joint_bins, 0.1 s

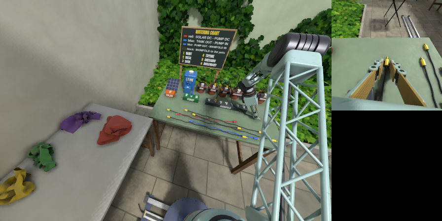R joints 8 64 76 -49 55 -52, 920 -332 29, -12 -60 -79, -98 20 0, 26. Torso joints 152. Base. Camera 56 235 782, 65 22 -73, 31 -95 0

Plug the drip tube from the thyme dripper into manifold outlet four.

128 128 128 128 128 128 0 128 128 128 128
